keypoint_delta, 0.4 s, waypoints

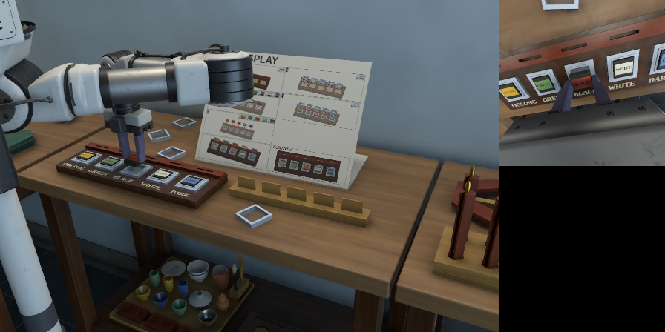R -306 509 1065, 0 100 0, 88 0 -47, 36. Base. Camera 1377, -2 46 89, 100 4 0

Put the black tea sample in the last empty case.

R500505501508500496492500505 B500500500
